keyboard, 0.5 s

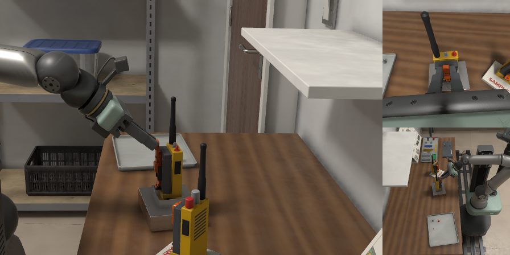R -70 361 1000, 74 64 20, 26 0 -96, 13. Base. Camera 527, 1 31 95, 100 -3 0

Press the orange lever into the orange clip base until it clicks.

> f6 x13
